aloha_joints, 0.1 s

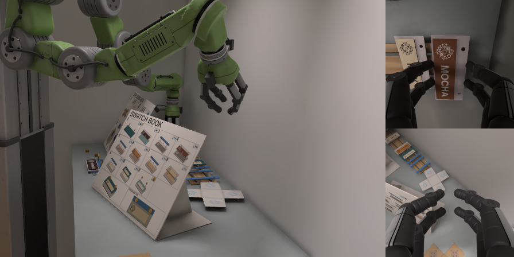R joints 13 -12 79 53 95 -140 79, 541 -139 359, 22 59 -77, 94 -34 0, 15, tips 18 -16 147, 18 15 146, -18 16 147, -18 -15 147. L joints 70 30 7 50 33 -104 -105, 261 685 64, 1 0 -100, -37 93 0, 53, tips 18 34 147, 18 -35 147, -18 -35 146, -18 34 147. Torso joints 843. Base. Camera 563 -1045 496, -11 97 -22, 99 13 6
[1.221, 0.522, 0.125, 0.865, 0.580, -1.820, -1.840, 0.42, 0.018, 0.034, 0.147, 0.018, -0.035, 0.147, -0.018, -0.035, 0.146, -0.018, 0.034, 0.147, 0.225, -0.212, 1.382, 0.929, 1.664, -2.438, 1.375, 0.12, 0.018, -0.016, 0.147, 0.018, 0.015, 0.146, -0.018, 0.016, 0.147, -0.018, -0.015, 0.147, 0.843, 0.000, 0.000, 0.000]

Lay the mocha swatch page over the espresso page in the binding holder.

[1.226, 0.415, 0.252, 1.007, 0.709, -2.028, -1.884, 0.31, 0.018, 0.028, 0.145, 0.018, -0.025, 0.145, -0.018, -0.027, 0.145, -0.018, 0.026, 0.145, 0.226, -0.213, 1.382, 0.929, 1.665, -2.438, 1.375, 0.13, 0.018, -0.016, 0.147, 0.018, 0.016, 0.147, -0.018, 0.016, 0.147, -0.018, -0.016, 0.147, 0.843, 0.000, 0.000, 0.000]
